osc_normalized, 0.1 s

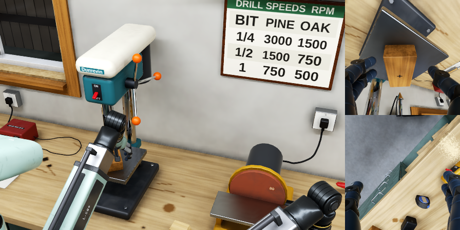R 682 -170 262, 0 0 -100, 0 100 0, 126, tips 0 -75 146, 12 74 147, -12 74 147. L 364 524 261, 3 45 -89, -98 21 7, 84, tips 0 51 145, 12 -50 147, -12 -51 147. Camera 59 -656 1170, 36 77 -52, 90 -43 -1

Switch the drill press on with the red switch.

[0.000, 0.000, 0.000, 0.000, 0.000, 0.000, -1.00, 0.000, 0.000, 0.000, 0.000, 0.000, 0.000, 0.000, 0.000, 0.000, -0.014, -0.002, 0.073, 0.096, 0.052, -0.025, -0.33, 0.000, 0.000, 0.000, 0.000, 0.000, 0.000, 0.000, 0.000, 0.000]
